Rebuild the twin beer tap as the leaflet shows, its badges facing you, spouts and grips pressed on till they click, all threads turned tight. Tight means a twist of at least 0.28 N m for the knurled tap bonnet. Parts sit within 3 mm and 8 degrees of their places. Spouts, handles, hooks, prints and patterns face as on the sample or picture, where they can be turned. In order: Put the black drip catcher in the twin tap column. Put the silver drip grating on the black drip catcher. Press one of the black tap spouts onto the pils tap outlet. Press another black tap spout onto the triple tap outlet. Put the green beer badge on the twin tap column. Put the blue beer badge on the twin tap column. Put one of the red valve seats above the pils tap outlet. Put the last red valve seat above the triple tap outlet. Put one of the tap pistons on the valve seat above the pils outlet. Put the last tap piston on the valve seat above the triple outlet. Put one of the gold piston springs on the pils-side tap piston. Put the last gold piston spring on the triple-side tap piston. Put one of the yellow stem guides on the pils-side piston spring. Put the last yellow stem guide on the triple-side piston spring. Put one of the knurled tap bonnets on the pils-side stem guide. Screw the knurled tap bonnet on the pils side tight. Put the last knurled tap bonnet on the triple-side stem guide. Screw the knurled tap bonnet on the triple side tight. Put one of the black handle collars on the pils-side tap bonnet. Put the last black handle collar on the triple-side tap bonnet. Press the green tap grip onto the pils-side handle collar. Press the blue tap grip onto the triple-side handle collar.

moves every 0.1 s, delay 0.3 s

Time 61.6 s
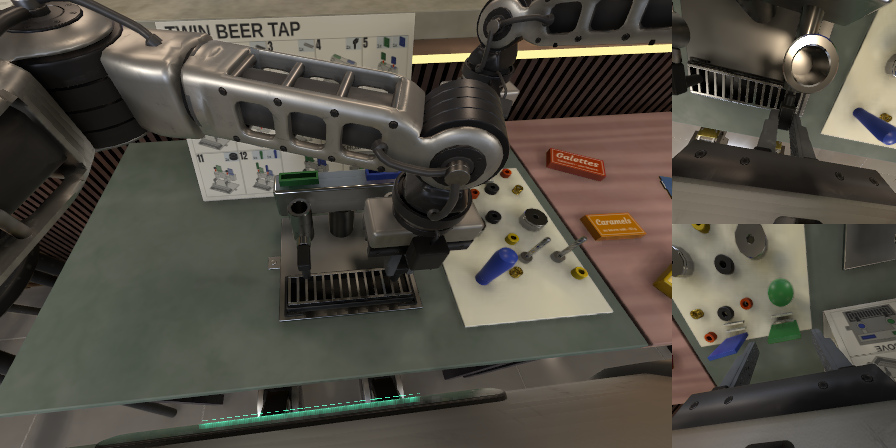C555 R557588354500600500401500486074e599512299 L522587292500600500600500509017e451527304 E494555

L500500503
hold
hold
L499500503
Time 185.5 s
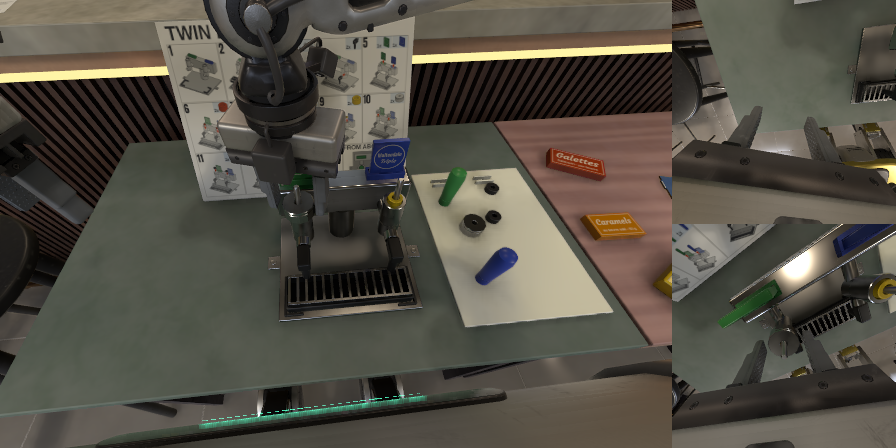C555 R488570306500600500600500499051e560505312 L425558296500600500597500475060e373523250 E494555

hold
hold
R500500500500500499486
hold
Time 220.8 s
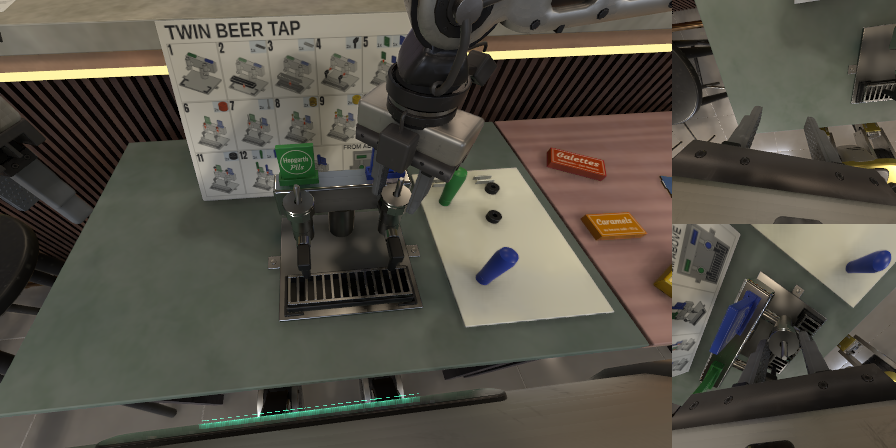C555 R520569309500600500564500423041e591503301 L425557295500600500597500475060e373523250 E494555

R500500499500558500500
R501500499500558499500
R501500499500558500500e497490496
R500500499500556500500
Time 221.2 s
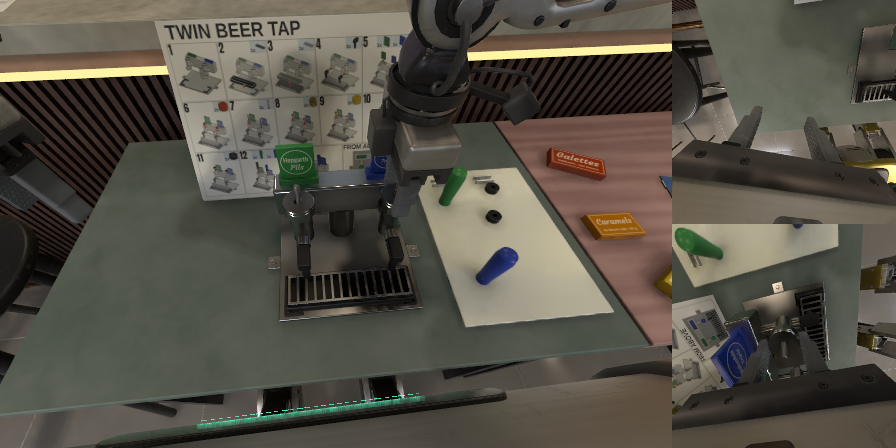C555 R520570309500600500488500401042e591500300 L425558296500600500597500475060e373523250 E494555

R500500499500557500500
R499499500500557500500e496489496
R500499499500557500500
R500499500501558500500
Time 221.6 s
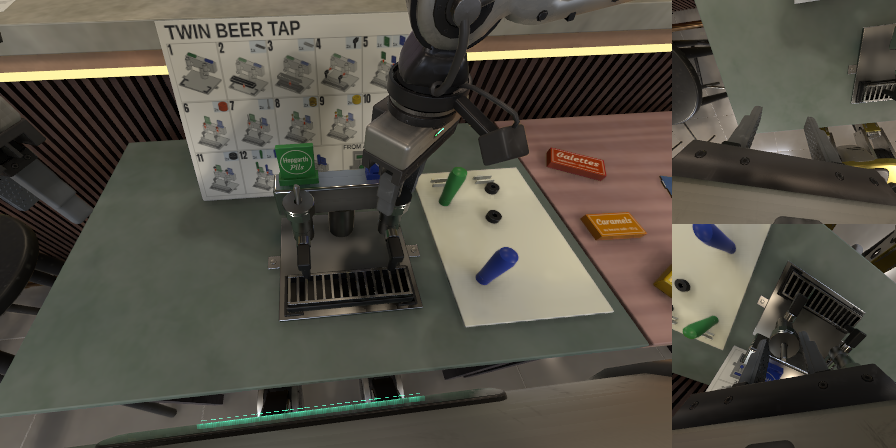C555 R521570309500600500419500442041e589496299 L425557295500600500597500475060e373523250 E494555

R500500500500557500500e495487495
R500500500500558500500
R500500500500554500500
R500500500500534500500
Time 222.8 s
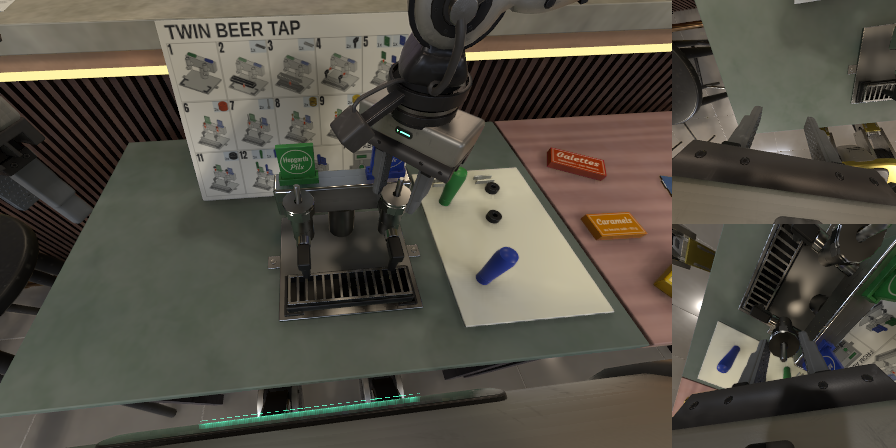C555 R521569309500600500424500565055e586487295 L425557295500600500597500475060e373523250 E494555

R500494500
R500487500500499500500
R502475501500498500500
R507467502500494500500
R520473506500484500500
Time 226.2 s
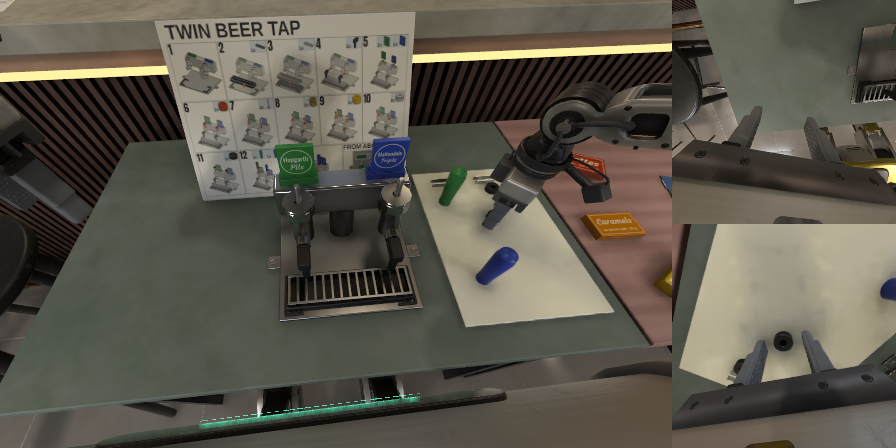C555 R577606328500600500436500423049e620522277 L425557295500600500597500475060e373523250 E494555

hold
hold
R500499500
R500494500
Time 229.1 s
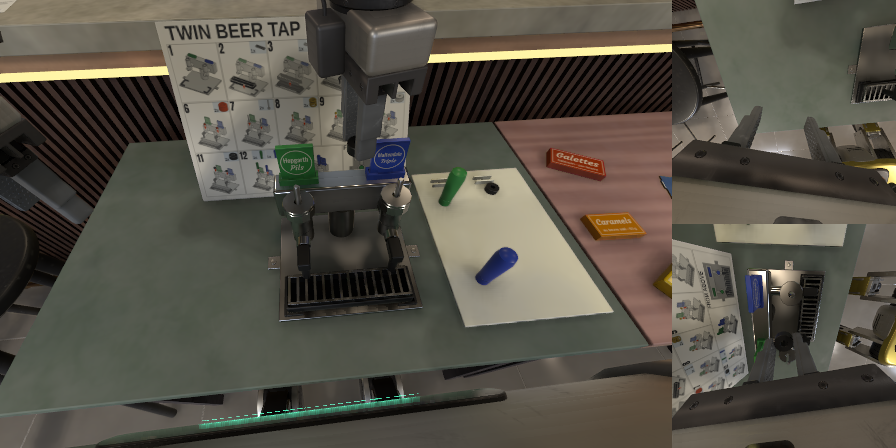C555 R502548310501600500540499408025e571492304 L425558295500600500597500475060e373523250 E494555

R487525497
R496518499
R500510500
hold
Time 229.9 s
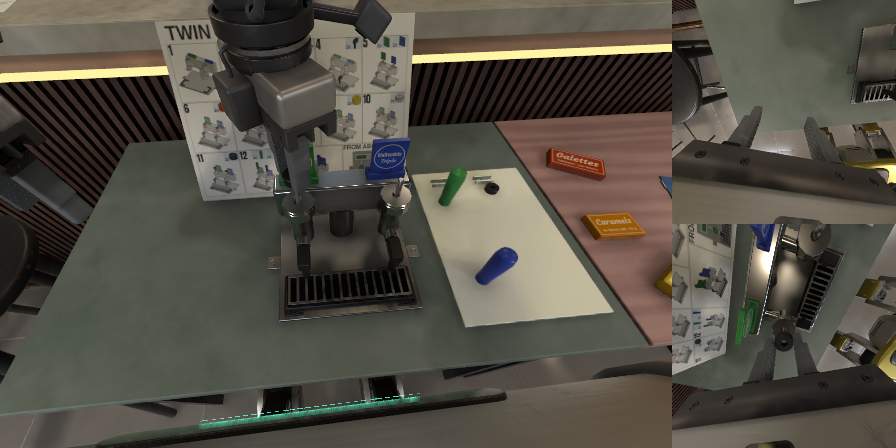C555 R488557306500600500557500418025e560496308 L425558295500600500597500475060e373523250 E494555

hold
R500503500
R500507499
R501510499
R500512500
R500514500e500503501
R500515500
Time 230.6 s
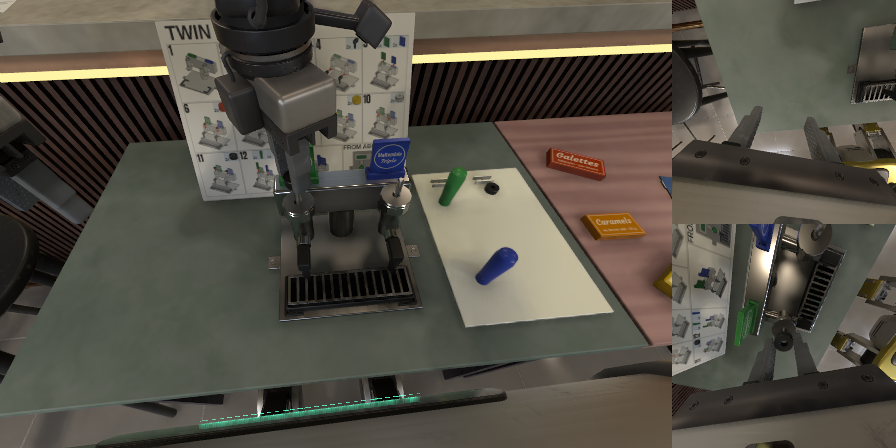C555 R488559306501600500557500418025e560497309 L425558295500600500597500475060e373523250 E494555

R500512500
R500509500
R500505500
hold
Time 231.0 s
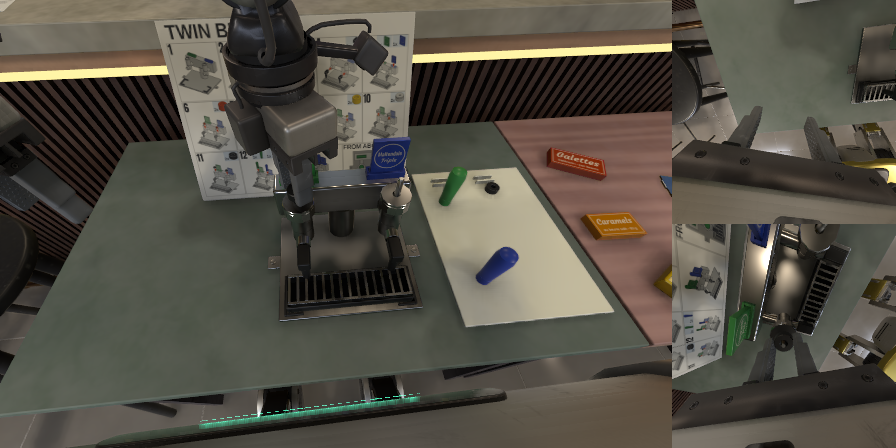C555 R488564306500600500557500418025e559498309 L425557295500600500597500475060e373523250 E494555

hold
R500500500500499500515
hold
hold
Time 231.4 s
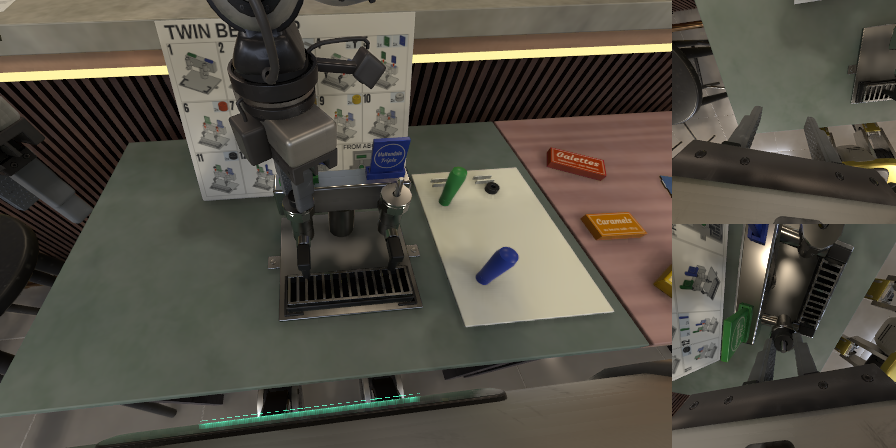C555 R488566306501600500557500418025e559499310 L425557296500600500597500475060e373523250 E494555

hold
R500497500
R500491500
R503480502
R508468503500498500500
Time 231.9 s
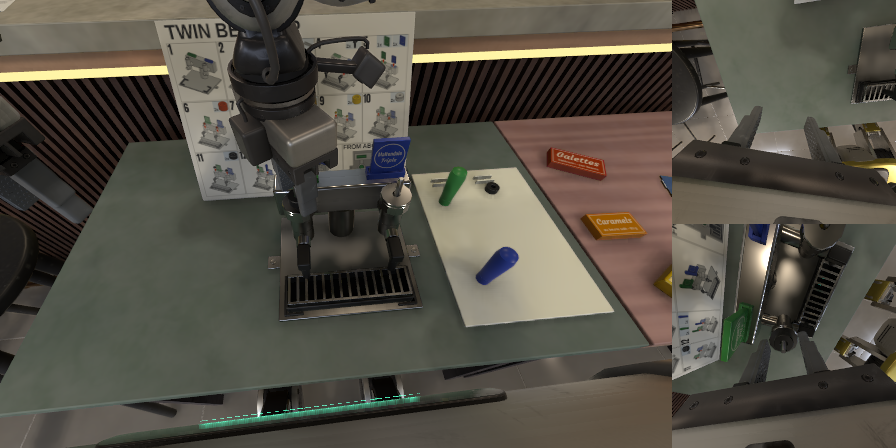C555 R488566306501600500558499419040e559499309 L425557295500600500597500475060e373523250 E494555

R518465508500494500500
R532472514500490500500
R544484519500486500500
R549496521500484500500e546508491
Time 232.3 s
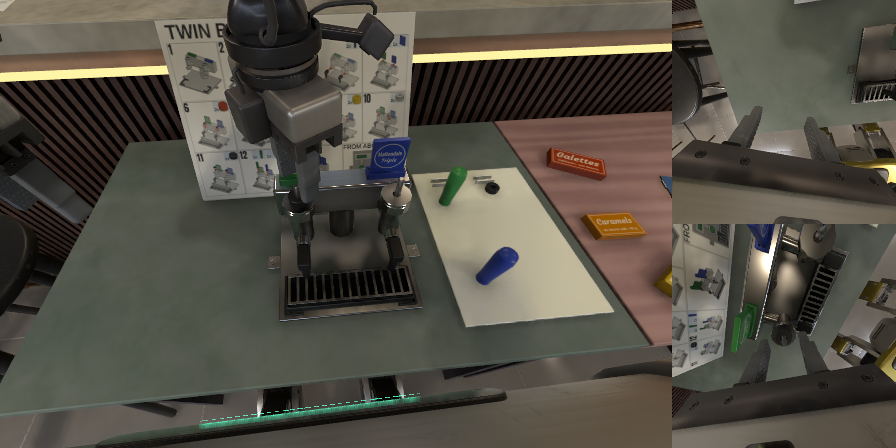C555 R491556307500600500560500420040e564495307 L425557295500600500597500475060e373523250 E494555

R550504521500484500500
R550507522500484500500
R550507522500484499500
R550506522500484499500
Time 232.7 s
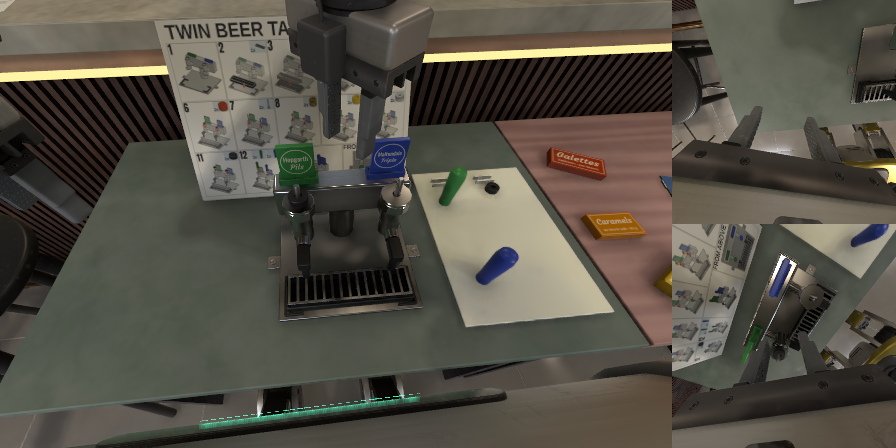C555 R509550315500600500575500434040e583498303 L425557295500600500597500475060e373523250 E494555

R550506521500484500510e534515482
R550506521500484500500e530512481
R550506522500483499500
R550507522500483499500
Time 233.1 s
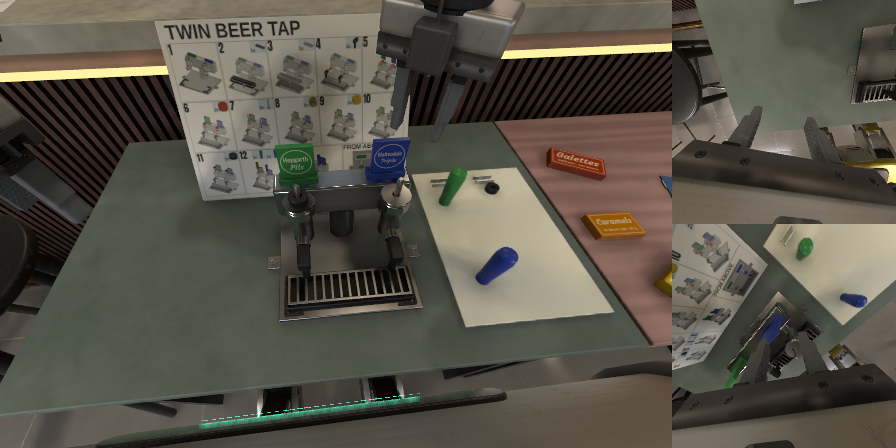C555 R531553324500600500588500453041e600506297 L425557295500600500597500475060e373523250 E494555

R549510522500484500500
R549513521501484500500
R546519520501485499500
R543526519500486499500
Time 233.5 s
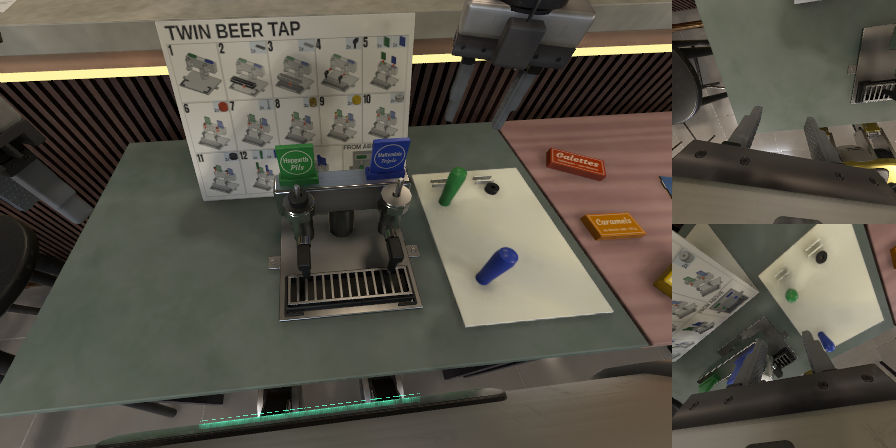C555 R552556334500600500597500476050e610512289 L425558295500600500597500475060e373523250 E494555

R538534517500487499500e508511492
R532541514500489500500
R525546511501492500500
R518550508501494500500
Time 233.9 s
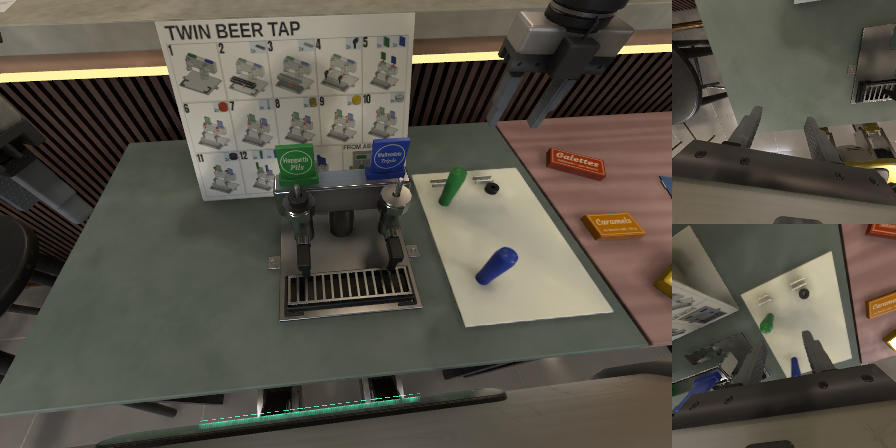C555 R572566342500600500600500497050e615518284 L425558295500600500597500475060e373523250 E494555

R512550505500496500500
R506547503500498500500
R502538501
R501526500
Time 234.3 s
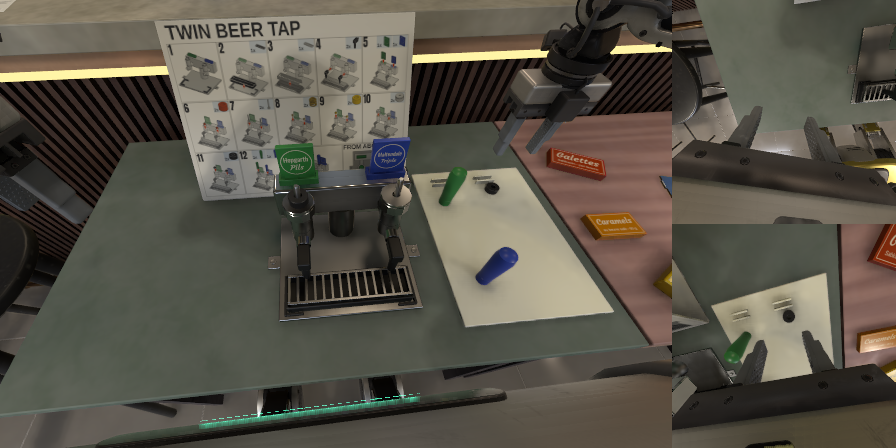C555 R582586346500600500600500508050e616525283 L425557295500600500597500475060e373523250 E494555

R500514500
hold
hold
hold
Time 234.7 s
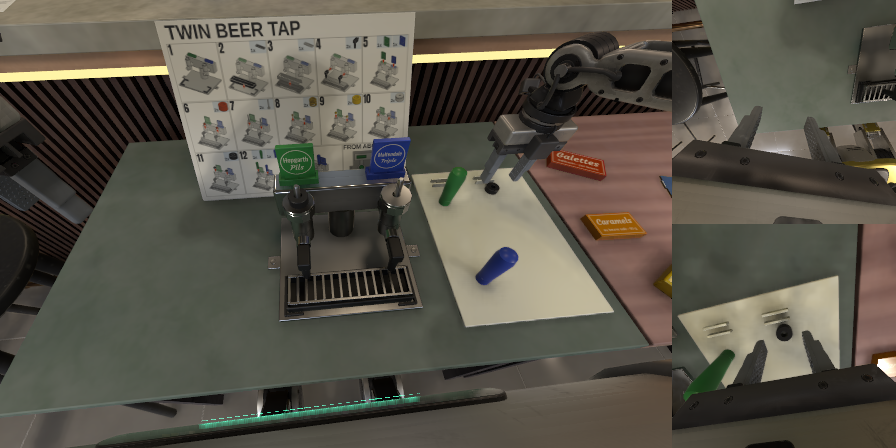C555 R583600347500600500600500509050e615528285 L425557295500600500597500475060e373523250 E494555

hold
R500500500
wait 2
R500505500
R501510500
R501512500
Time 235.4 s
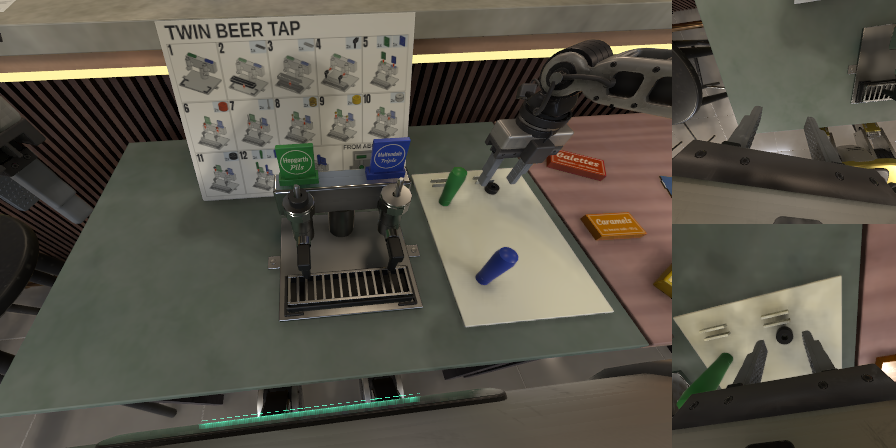C555 R583601347500600500600500509050e615528285 L425557295500600500597500475060e373523250 E494555

R500511501e498499503
R500507500
R500502500
hold
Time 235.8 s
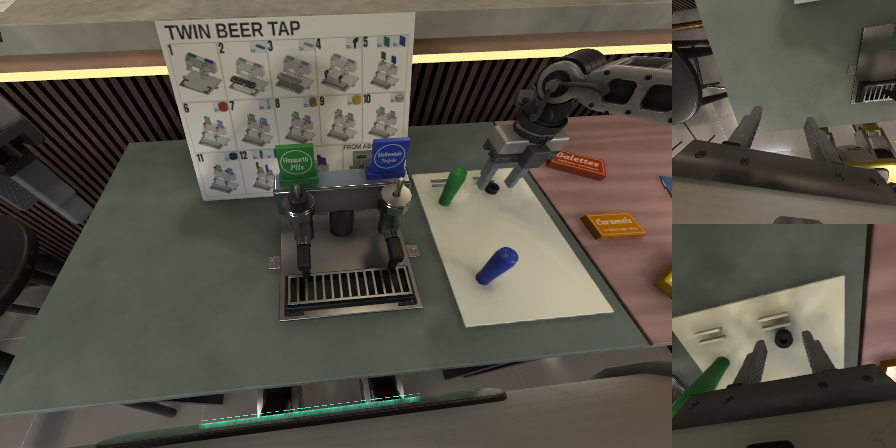C555 R583604347500600500600500509050e615529285 L425557295500600500597500475060e373523250 E494555

R500500500500500500473
hold
hold
hold
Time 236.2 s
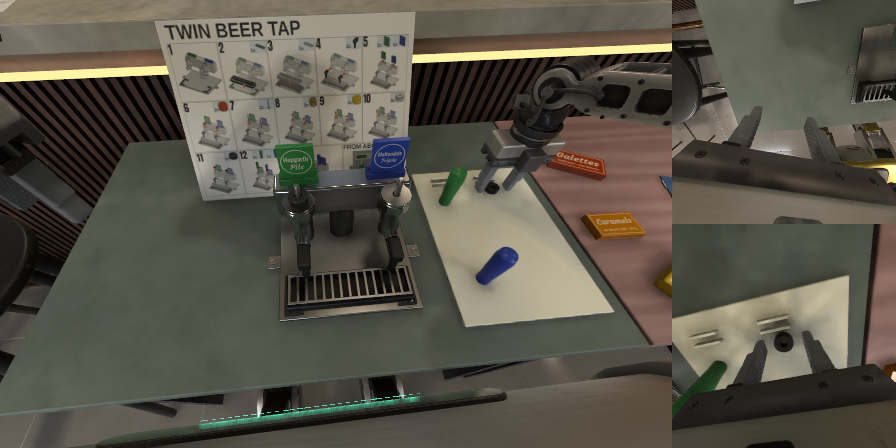C555 R583606347500600500600500509050e615529286 L425557295500600500597500475060e373523250 E494555

R500499500
R500493500
R499485500
R497472498
R493461496
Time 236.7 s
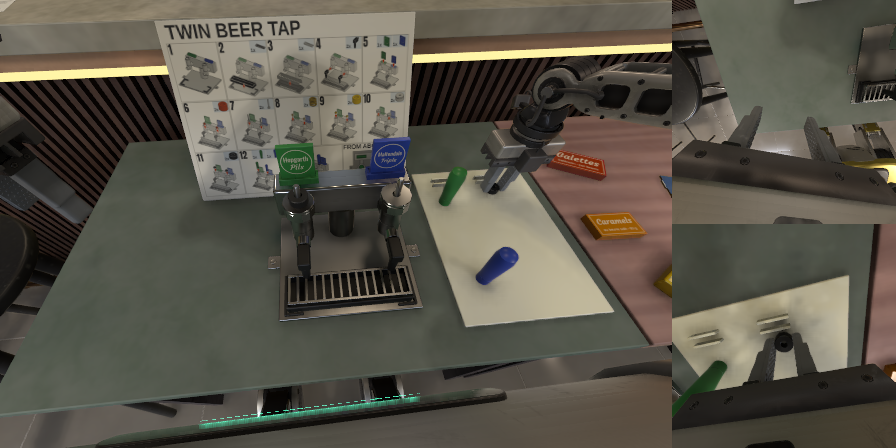C555 R583605347500600500600500509025e615529285 L425557295500600500597500475060e373523250 E494555

R485456491
R476456485
R467462480
R461469477
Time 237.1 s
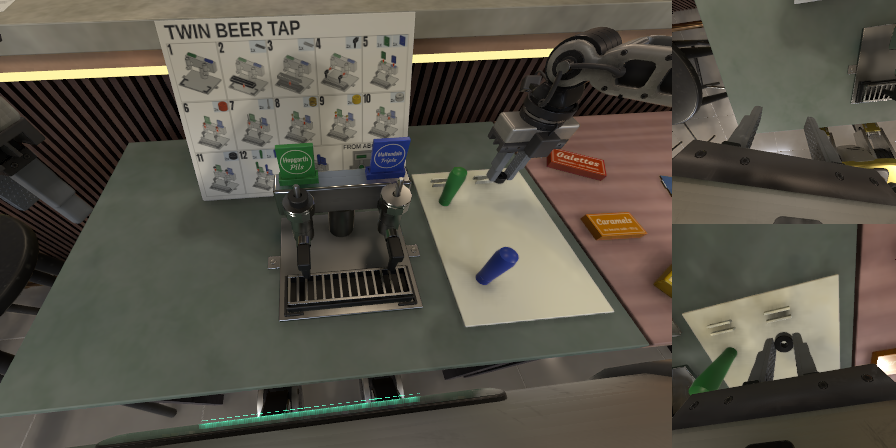C555 R581592346500600500600500509025e616524283 L425557295500600500597500475060e373523250 E494555

R458474475
R457476474e491488510
R456478474e488486513
R456478474e485485515
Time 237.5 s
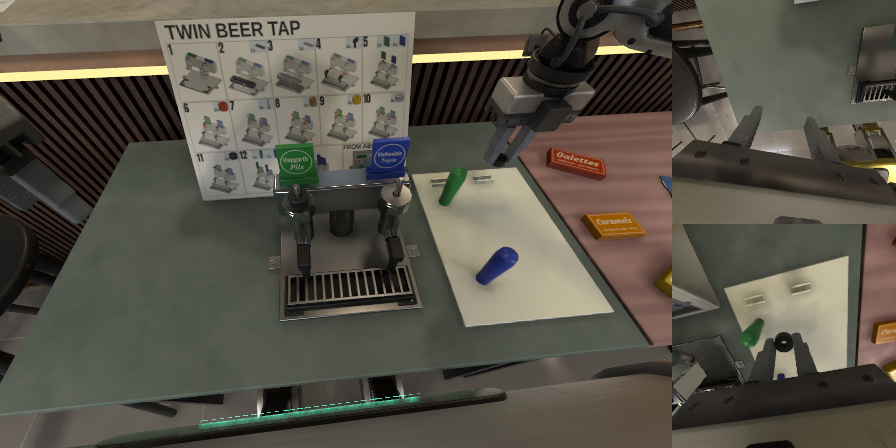C555 R566577337500600500600500509025e615520284 L425557295500600500597500475060e373523250 E494555

R457477474e481485517
R457477474e478484518
R456477473e474482519
R457478474e472481518
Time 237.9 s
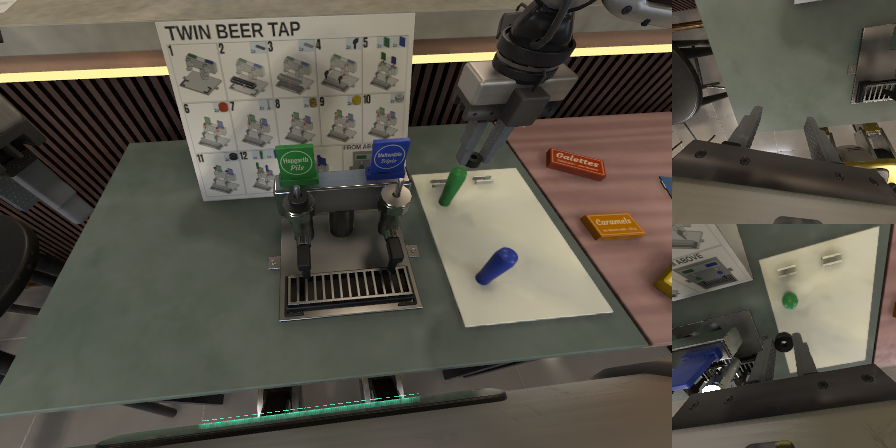C555 R547567326500600500600500509025e609514291 L425558295500600500597500475060e373523250 E494555

R460480476
R464484479
R476495486
R489506493
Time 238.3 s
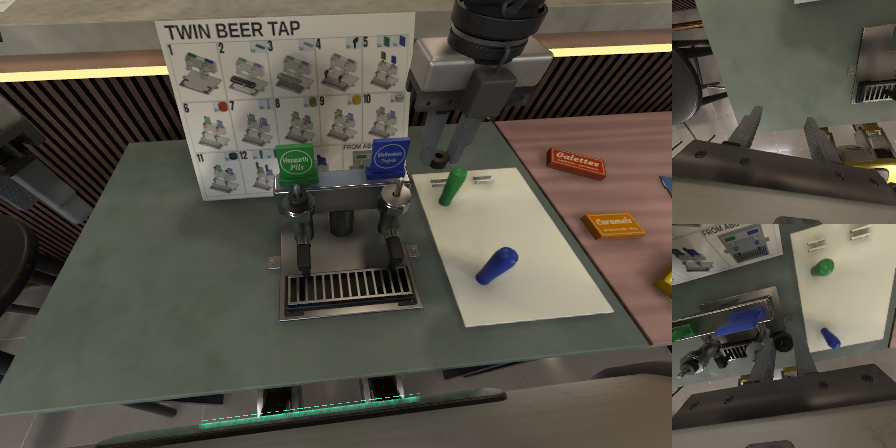C555 R529557315500600500600500509025e597506298 L425557295500600500597500475060e373523250 E494555

R497508498
hold
R500500500
hold
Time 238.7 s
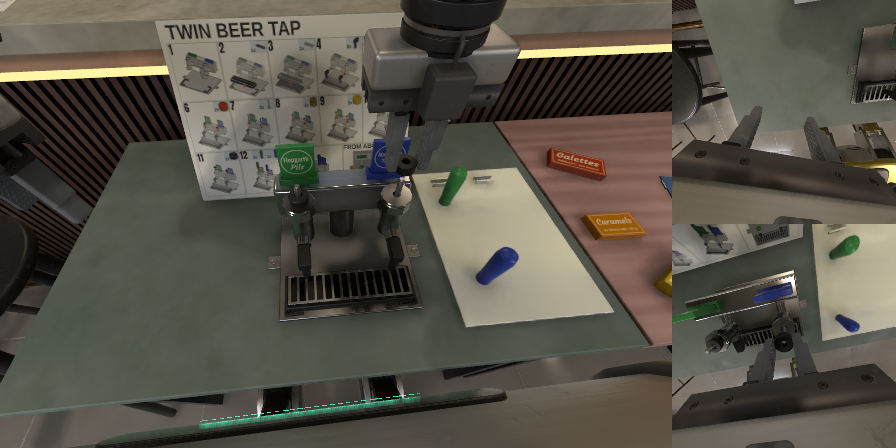C555 R520556309500600500600500509025e592505301 L425557295500600500597500475060e373523250 E494555

hold
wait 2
R501504500
R501508500
R501510500
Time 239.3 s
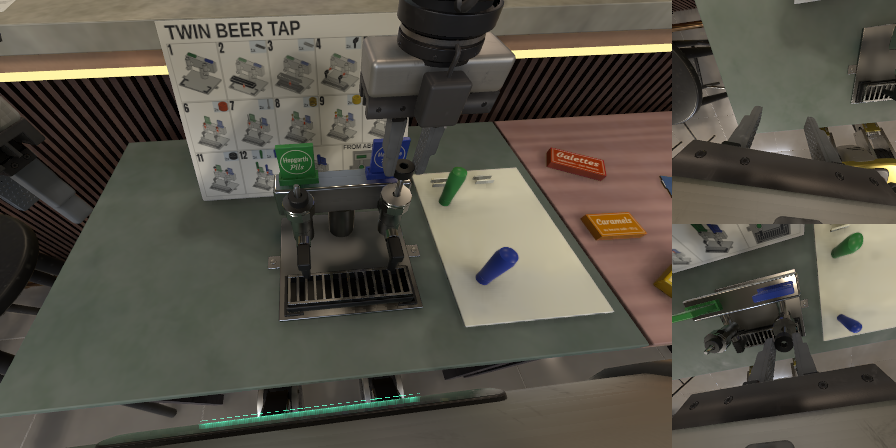C555 R520556309500600500600500509025e592505301 L425557295500600500597500475060e373523250 E494555

R500511500
R500514500
R500516500
R500513500
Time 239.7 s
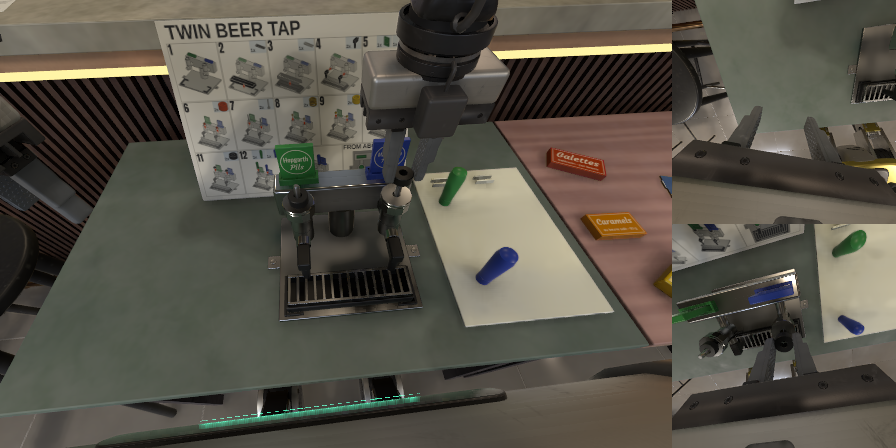C555 R521560309500600500600500509025e593507302 L425557295500600500597500475060e373523250 E494555

R500509500
hold
R500501500
hold
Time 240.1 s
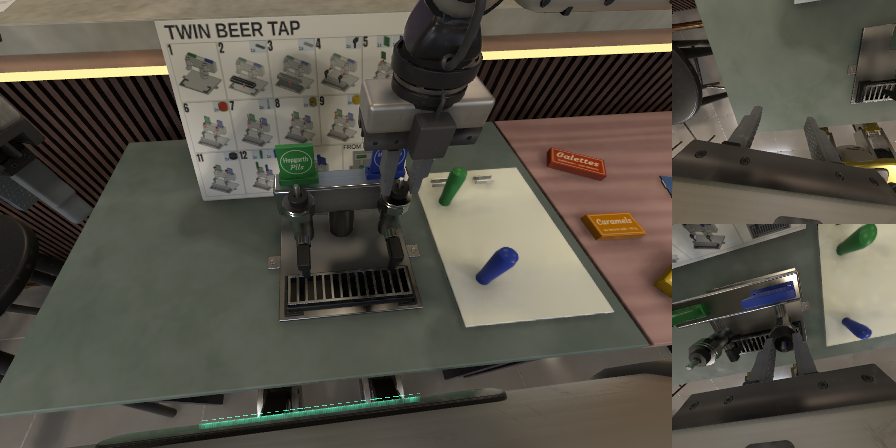C555 R521566309500600500600500509025e593509303 L425557295500600500597500475060e373523250 E494555

hold
R500500500500500500515
hold
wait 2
R500497500e499495499
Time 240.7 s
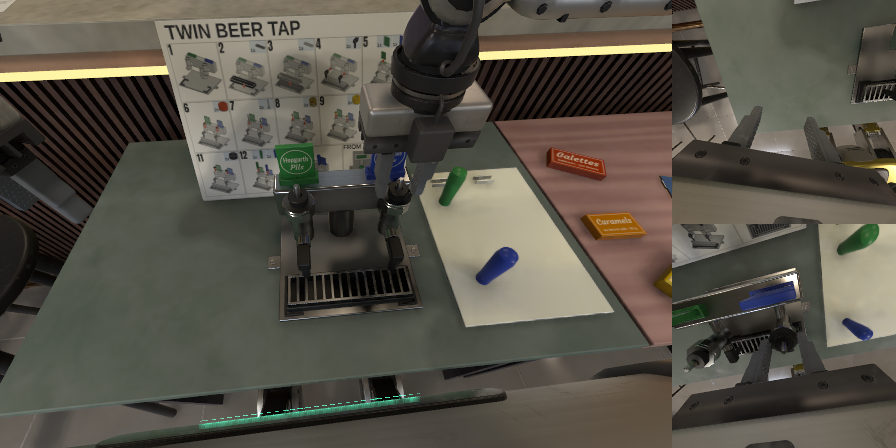C555 R521566309500600500600500509040e593510303 L425557295500600500597500475060e373523250 E494555

R500490500
R501479502
R505466504500501500500
R514464512500503500500
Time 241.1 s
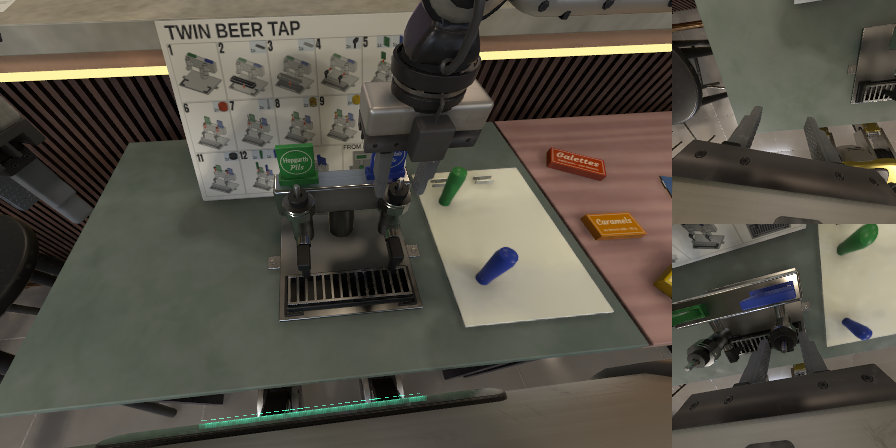C555 R521564309500600500600500509040e593508302 L425558296500600500597500475060e373523250 E494555

R527474522500506500500
R537491530500508500513
R540508533500508500500e524511485
R540520534500508499500e521514487
